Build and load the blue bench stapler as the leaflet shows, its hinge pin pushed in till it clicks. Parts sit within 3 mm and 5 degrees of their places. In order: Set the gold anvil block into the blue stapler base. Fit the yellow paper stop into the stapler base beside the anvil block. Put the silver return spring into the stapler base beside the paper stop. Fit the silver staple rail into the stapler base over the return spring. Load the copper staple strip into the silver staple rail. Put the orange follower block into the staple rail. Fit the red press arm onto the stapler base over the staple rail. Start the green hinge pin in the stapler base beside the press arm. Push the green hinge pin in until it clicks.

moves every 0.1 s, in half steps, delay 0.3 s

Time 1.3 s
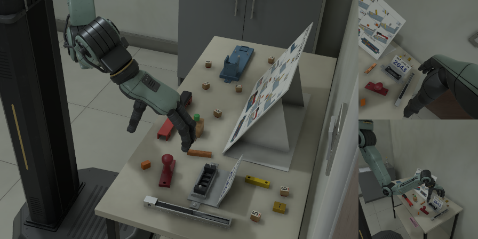C537 R492677464500600500596500473115t519487648i527625649m505626650r484626645e440660540

hold
Rm500498500
Ri497500500m500477498r500488501
Ri495500500m501448482r500451492
Ri493500499m502437455r502431465
Rm502456451r503443438
Rm502482466r504475447
Rm501496487
Rm500499493r500500492
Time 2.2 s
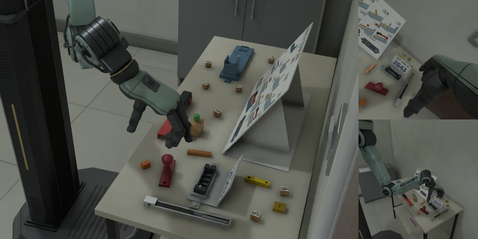C537 R492677464500600500596500473091t519487648i522623649m506570628r483573634e440660540

Rm500500495
R500504500m500500496
R500514500e500514500
R500526500e500530500
R500538500e500540500
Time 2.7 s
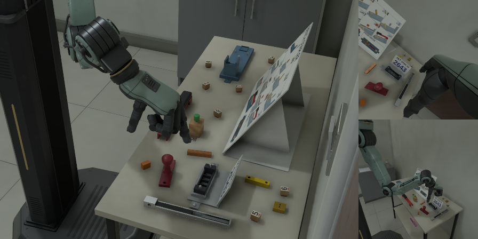C537 R492677464500600500596500473081t520487647i520621650m508553591r487548580e440660540

R500548500e499542502
R500550500e498542504
R500542500e499540502
R500538500e500540500
R500538500e500540500
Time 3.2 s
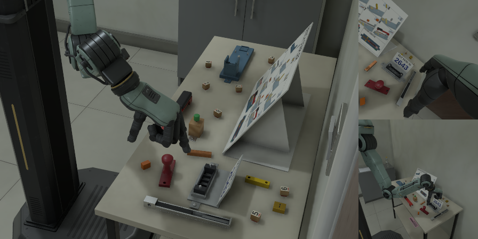C537 R492686464500600500596500473081t520487647i520621650m508553590r487548580e440668540

R500540500e500540500
R500538500e500540500
R499540502e500540500
R500540500e500540500
R500538500e500540500
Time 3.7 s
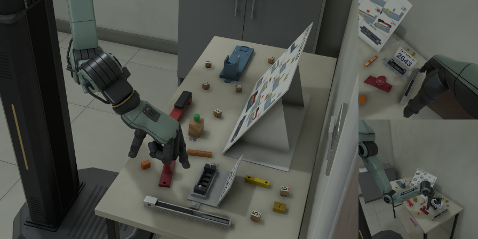C537 R492698464500600500596500473081t520487647i520621650m508553590r487548580e440680541

R500538500e500540500
R500536500e501540498
R500528500e502538494
R500514500e502524496
hold
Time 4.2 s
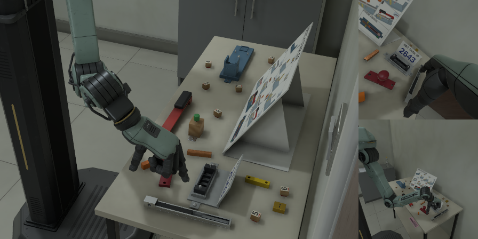C537 R492709464500600500596500473081t520487647i520621650m508553590r487548580e440691541

hold
hold
hold
hold
R522500500t500503501i500497500
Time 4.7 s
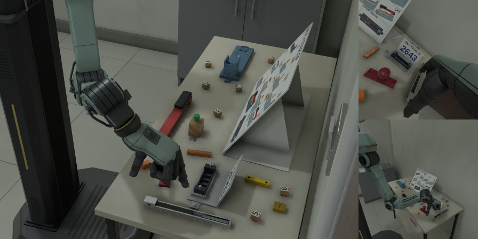C537 R492713464500600500596500473081t520487647i520621650m508553590r487548580e440696540

R546496498500502500500t500507501i500494500
R573488496498504499500t500509501i500492500
R591480495499504497500t500510500i500493499
R601474493499506497500t500510500i500493499
R604472490499508497500t500510500i500492500
R606476491499510497500t500510500i500491500
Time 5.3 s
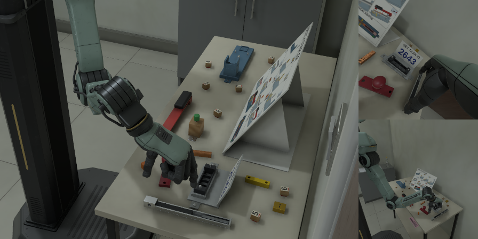C537 R502712463500600500596500472070t520494649i520613651m508553590r487548580e444695538

R607480489499510497500t500511500i500490500
R607490489499508497500t500511500i500489500
R607502489499506497500t500510500i500489500
R605518493497504497500t500510500i500489500
R602530495t500510500i500495500
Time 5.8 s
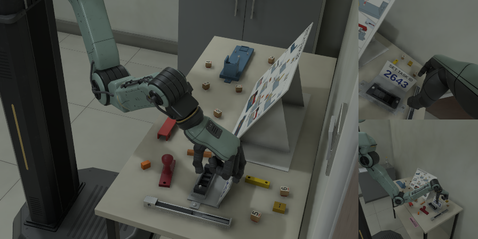C537 R531705461501600500593499464046t520510649i520599650m508553590r487548580e459688531

R588538498t500499500
R569540497t500510498i501486497m500500498r500500498
R547538496499498497500t500501500i500498500m500500501r499500500
R529534497t500503500m500500501r500500501
R513526499r500500501
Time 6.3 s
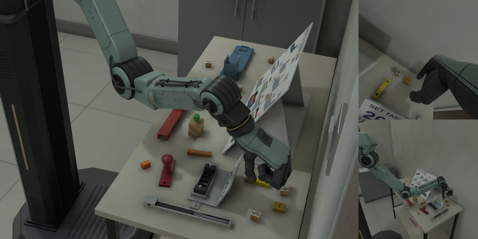C537 R559711459501600499592498462027t520524649i520587650m508552590r487548580e473680527

R502516501
R500508500
hold
hold
hold
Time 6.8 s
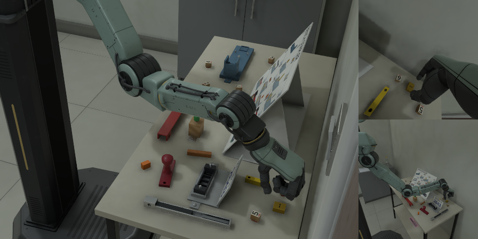C537 R567719458502600499593498463022t520527649i520584650m508552590r487548580e477677527

R498508499498500499500
R498516499
R500524500
R501526498
R503526499
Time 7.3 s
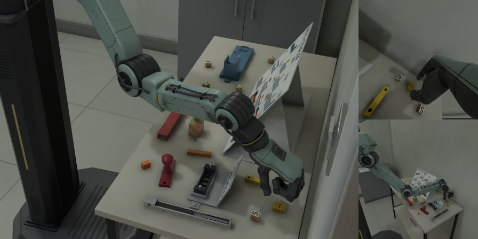C537 R567721458503600498593497463022t520527649i520584650m508552590r487548580e476678527

R503522499
R504518500
R503516499
R502512501
R500508500
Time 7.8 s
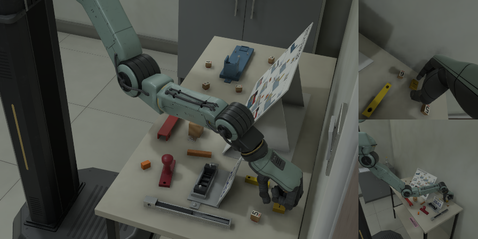C537 R567727458503600498593497463022t520527649i520584650m508552590r487548580e476678527

R500504500
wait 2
Rt500504500i500496500
Rt500505500i500494500
Rt500505500i500494500
Rt500504500i500499500
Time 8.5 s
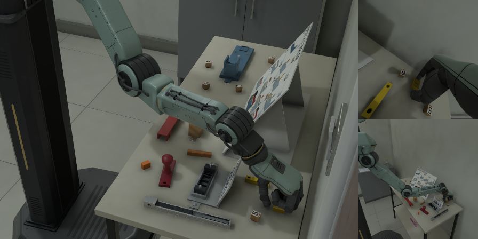C537 R568729458503600498593497463022t520527648i520584650m508552590r487548580e476678527

Rt500504500
Rt500504500
Rt500503499i501494499m500500499r500500499
Rt500506498i501489498m500500496r500500497
Rt501510497i502486496r500500496
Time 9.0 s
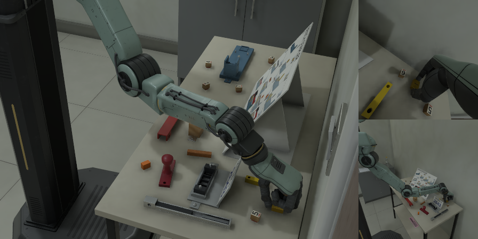C537 R567729458503600498593497463015t520532649i520580650m508552590r487548580e476678527

Ri502489497m500500496r500500496
R500496500t501512497m500500496r500500497
R497486501t501511498m500500496r500500497
R495468502m500500496r500500497
R491446505499500497500t501512497m500500496r500501497
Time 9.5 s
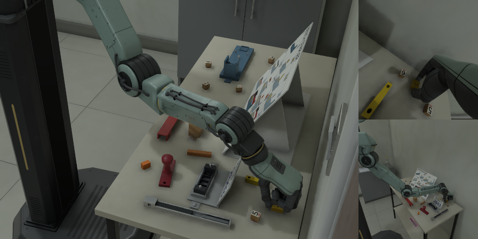C537 R568730458503600498593497463013t520533648i521577650m508553586r487548576e476678527

R480430516501498498500m500500496r500501497
R463426532500496500500
R448430545500492500500t501511497i501489497m500501497r500501497
R441436562502488501500
R439442572501488503500
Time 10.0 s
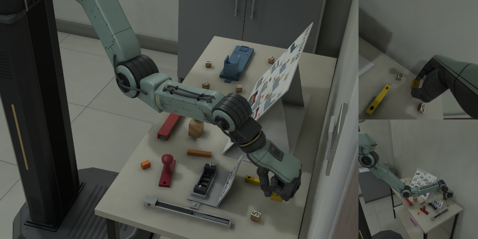C537 R565719459504600498593495463012t520534648i521577650m508553579r487549571e475680528

R439452583501486503500r500502499
R442458595504482502500
R448464606503478503500
R457470612503478503500
R468476617504476502500
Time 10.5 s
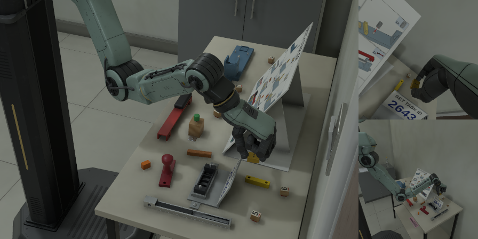C537 R549702477505600497596495472013t520534648i521577650m508554576r487551568e465688537

R480482620502474501500
R490488622501474503500
R498494623503474503500
R506498624504474502500
R510500624502474501500
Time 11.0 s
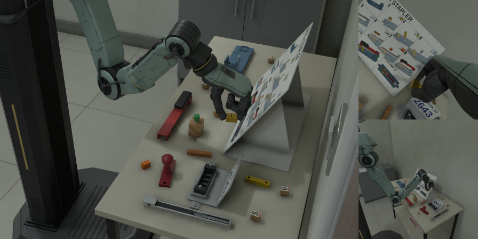C537 R539694508505600498600495493013t520534648i521577650m508554576r487552567e458695549

R515504624502474501500
R519506623504472502500
R522508622504472502500
R525510621503474499500
R527512620503474499500
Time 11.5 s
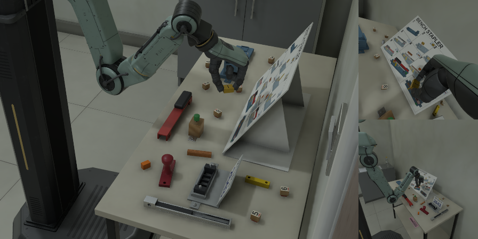C537 R540693542504600499598496518013t520534648i521577650m508554576r487552567e456698561

R529516621503472499500
R531518622503472499500
R530518619502472501500
R530518619503472499500
R532522620503472499500
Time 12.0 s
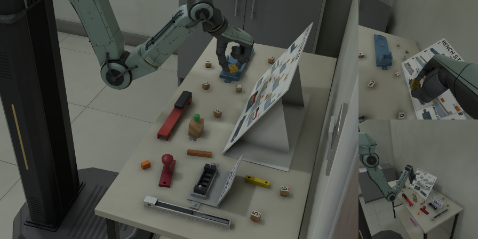C537 R547696575504600501591497542013t520534648i521577650m508554576r487552567e458699570

R530524619503472499500
R530526619503472499500
R530528619503472499500t502511498
R531530617501472498500
R529532616501472498500
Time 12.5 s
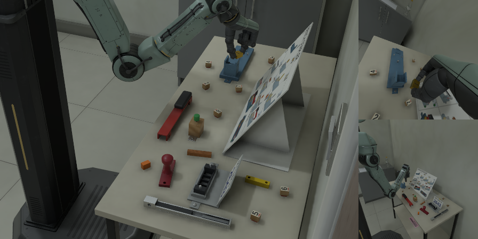C537 R555702608502600501576497564013t520534648i521577650m508554576r487552567e465697578

R527534616503472499500
R525534610503474497500
R522536603503476497500
R517534588503478499500
R517530572503482499500
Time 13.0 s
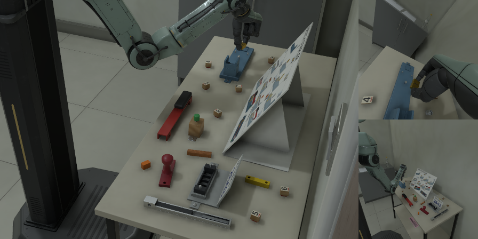C537 R563711640502600502557498582013t521534649i521577650m508554576r487552567e475691589

R513530551503488499500
R507530534501492498500
R502522516501496498500
R500512504
R500506500
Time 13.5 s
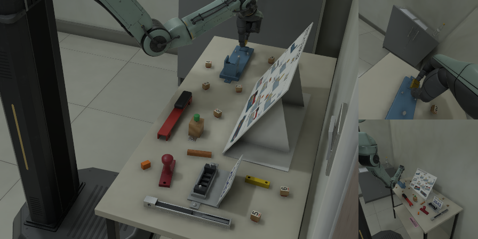C537 R568720662501600503540497591013t521534649i521577650m508554576r487552567e483685598

hold
hold
hold
hold
R500500500
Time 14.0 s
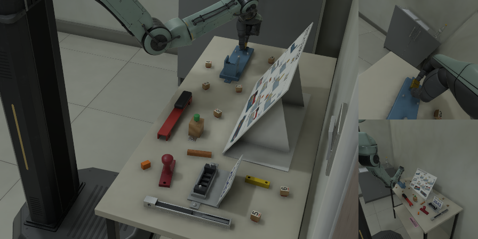C537 R568723664502600503539496592013t521534649i521577650m508554576r487552567e483685599

R503502499498498499500
R504502500496498498500
R504502500494500498500
R504502500
hold
R500500500
R500502500
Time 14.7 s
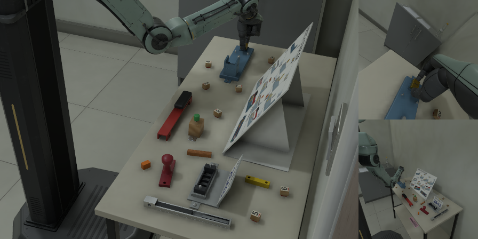C537 R569724664503600500538499592013t521534649i521577650m508554576r487552567e484684599

R500504500
hold
hold
R500500500
hold
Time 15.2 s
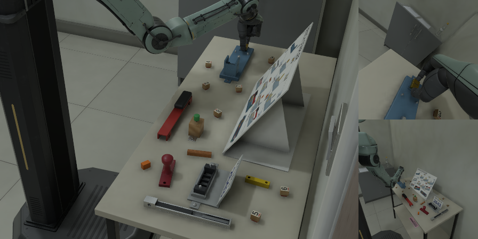C537 R570725664503600500538499592013t521533649i521577650m508554576r487552567e484684599

hold
R498500499
R498502499
hold
R500500500500498500500
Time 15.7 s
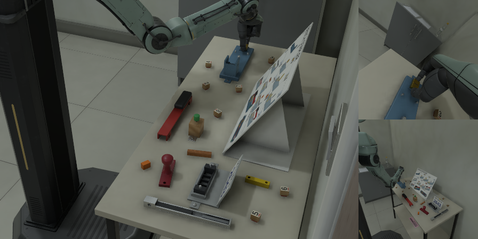C537 R570725664503600500538499592013t521533649i521577650m508554576r487552567e484684599

hold
hold
Rt500506499i500494499
Rt500501500i500499500
Rt500499500i500501500
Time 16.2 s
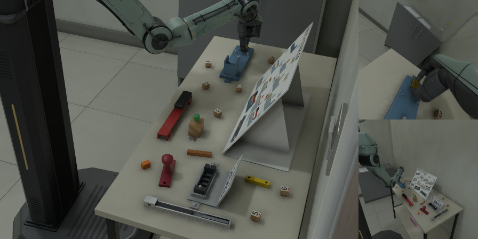C537 R569725664503600500537499593013t521533649i521577650m508554576r487552567e484684599

hold
Rt500499500i500501500
hold
Rt501496500i500504500
hold
Rt500498500m500499504r500498503
Rt499499500m500499508r500497507
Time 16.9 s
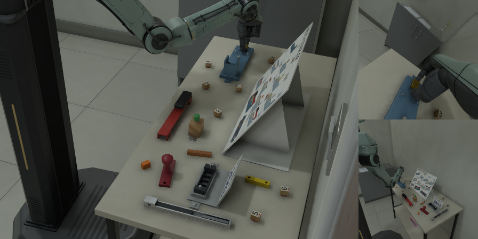C537 R569725664503600500537499593017t520531649i520580650m508554576r487552567e484684599

Ri499501500m500498509r500497508
Rt499500500m500500507r500499507
Rm500500503r500500505
Rm500500503r500500503
Rm500500503
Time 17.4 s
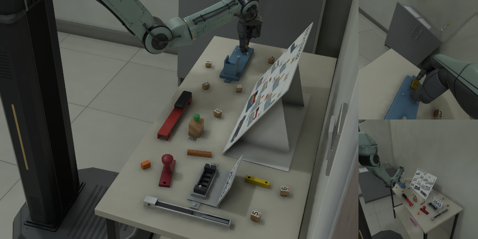C537 R569725664503600500537499593021t520528649i520584650m508552585r487549575e484684599

R500494500t499501500i500499500r500500501
R500482500t500505499i501495499m500501500r500499500
R497468488501502498500t500502500i500498500m500501501r500500501
R487456464502502496500t500502500i500498500
R475452435503504497500t500505499i500495499m500500499r500500499
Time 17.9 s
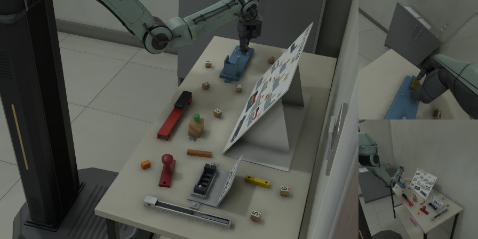C537 R569724664503600500537499593020t519528649i520584650m508552589r487549579e484684599

R468454406506506496500t500501500i500499500m499500500r500500499
R464458389507508494500t500499500r500500501
R463462382504508495500m500500501r500500501
R464466380504508495500
R466470379504510495500
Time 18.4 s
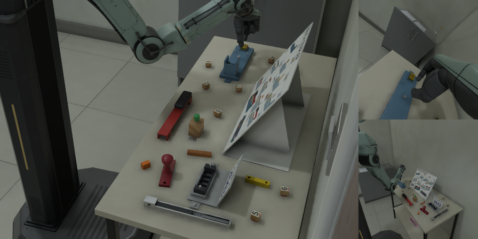C537 R564712648508600504541493591014t520533648i520580650m508552589r487548579e478689592

R467472377504510495500
R468474376504510495500
R471478375502510494500
R474480376502512496500
R477482375502512496500
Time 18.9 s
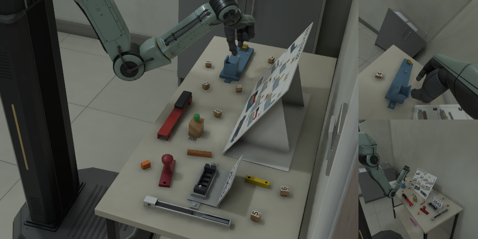C537 R555703615515598509548485586016t520531648i520581650m508552589r487548580e465697578

R478484373502512494500
R480488374502514496500
R482490373500514496500
R485492372500514496500
R487494371500514496500
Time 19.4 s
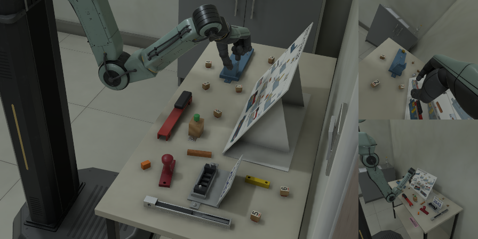C537 R548697580522597510557479580016t520531648i520581650m508552589r487548580e457699568

R489496372500514496500
R492498371499514497500
R495500370499512497500
R496502370499512497500
R496504370498512499500
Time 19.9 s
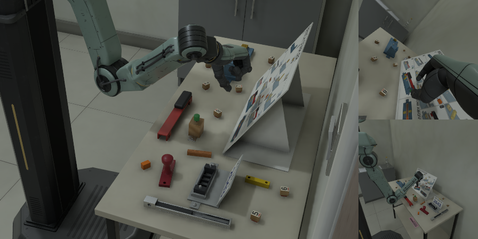C537 R544695545528596508565474571016t520531648i520581650m508552589r487548580e455698558

R498506371498510499500
R503508371497506501500
R507510371496502505500
R512514384497496507500
R516516411496490509500
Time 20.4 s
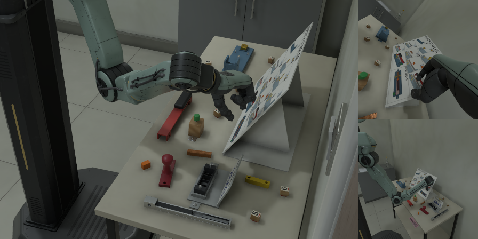C537 R543696510531595506571473565016t520531648i520581650m508552589r487548580e459693542

R518518432495484513500
R521518441496480516500
R522522459496476516500
R522528479495474517500
R523536492493472517500
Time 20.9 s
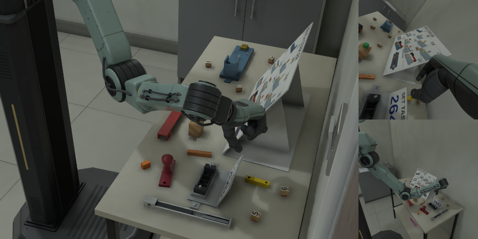C537 R547701484522597506567481572016t520531648i520581650m508552589r487548580e468679522

R521546502492472514500
R514550508493478510500
R508548506497488507500
R504538502498496504500
R500522500
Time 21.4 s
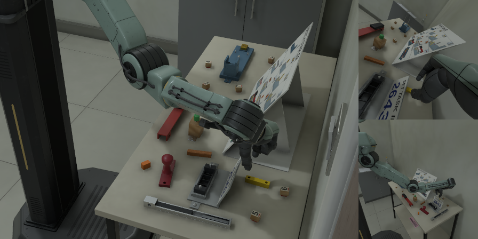C537 R552711480505600506548493587016t520531648i520581650m508552589r487548580e482662513

R500510500498500499500
hold
hold
hold
R502510505i500499500
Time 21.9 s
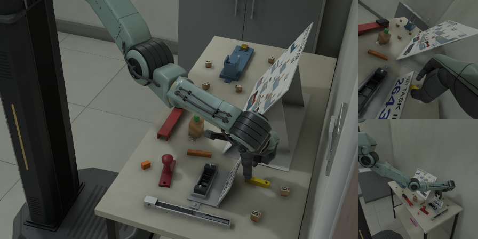C537 R552719480503600505545495589016t520531648i520581650m508552589r487548580e485659512

R503522508t500504499i500495499m500500499r500500499
R504530510t500501500i500499500m499500500r500500499
R505532509500498500500t500502500i500498500
R504532506t500505499i500495499m500500498r500500498
R501524503t500499500i500501500m500500501r500500501
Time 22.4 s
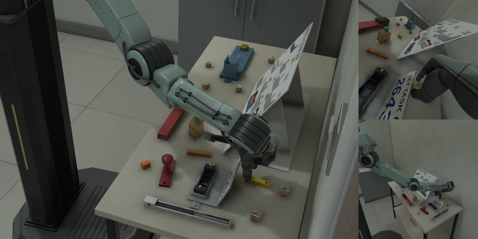C537 R553722481502600505545495589013t520533648i520578650m508552589r487548579e485660513

R499516502t500499501m500500501r500500501
R500510500i500503501
hold
hold
hold
